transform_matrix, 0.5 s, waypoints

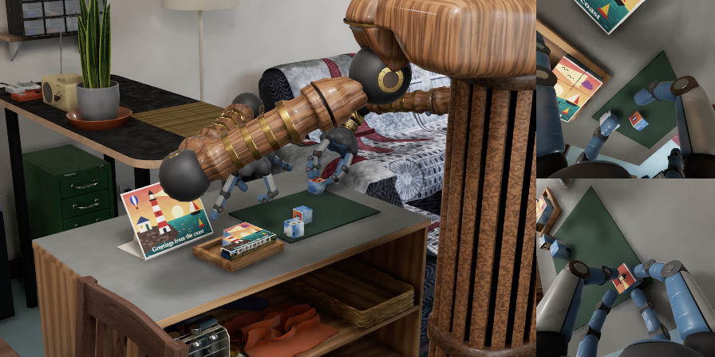R 801 -69 50, -20 64 -74, 22 -71 -67, 37, tips 0 -29 177, 34 -1 179, 0 27 176, -34 -1 179. L 597 278 117, 27 -18 -95, 93 31 20, 46, tips 0 33 163, 144 0 159, 0 -33 163, -144 0 159. Base. Camera -1192 1175 857, 84 -44 -33, -47 -88 0
right matrix: 0.955 0.221 -0.197 0.801 0.297 -0.708 0.641 -0.069 0.002 -0.671 -0.742 0.050; gripper: 0.037; thumb: 0.000 -0.029 0.177; index: 0.034 -0.001 0.179; middle: 0.000 0.027 0.176; ring: -0.034 -0.001 0.179
left matrix: -0.261 0.927 0.268 0.597 0.932 0.314 -0.179 0.278 -0.250 0.203 -0.947 0.117; gripper: 0.046; thumb: 0.000 0.033 0.163; index: 0.144 0.000 0.159; middle: 0.000 -0.033 0.163; ring: -0.144 0.000 0.159
base: 0.000 0.000 0.000

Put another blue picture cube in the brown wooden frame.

right matrix: 0.962 0.208 -0.174 0.778 0.271 -0.718 0.641 -0.066 0.009 -0.664 -0.748 0.100; gripper: 0.050; thumb: 0.000 -0.034 0.178; index: 0.035 0.000 0.179; middle: 0.000 0.035 0.179; ring: -0.035 -0.001 0.179
left matrix: -0.152 0.900 0.409 0.667 0.767 0.368 -0.526 0.160 -0.624 0.234 -0.746 0.166; gripper: 0.047; index: 0.147 0.000 0.157; ring: -0.147 0.000 0.157
